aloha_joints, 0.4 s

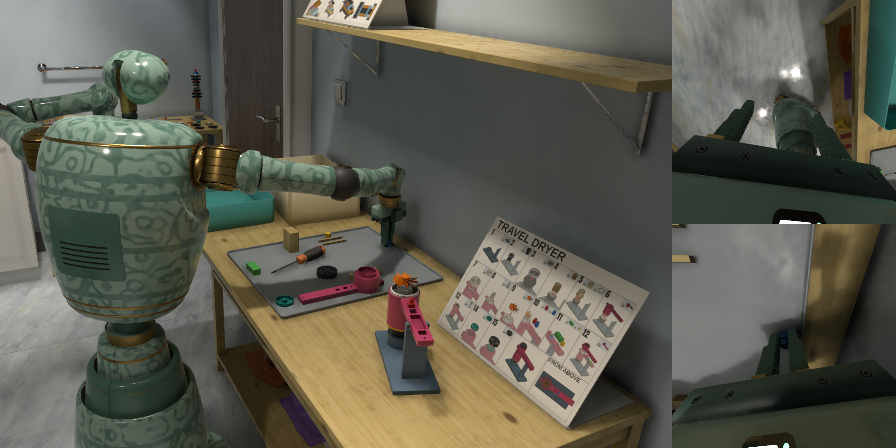R joints 77 60 -74 48 113 -95 -41, 521 -594 26, 1 0 -100, 82 -57 0, 13. L joints 107 64 -86 116 139 -121 105, 439 301 210, 0 0 -100, 19 -98 0, 80. Torso joints 274. Base. Camera -1235 -816 792, 90 20 -38, 23 -97 3
[1.869, 1.123, -1.496, 2.031, 2.426, -2.116, 1.833, 0.73, 1.347, 1.051, -1.289, 0.830, 1.972, -1.654, -0.711, 0.12, 0.274, 0.000, 0.000, 0.000]

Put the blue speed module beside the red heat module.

[1.869, 1.123, -1.496, 2.031, 2.426, -2.116, 1.833, 0.73, 1.358, 1.058, -1.286, 0.841, 1.977, -1.673, -0.699, 0.08, 0.274, 0.000, 0.000, 0.000]
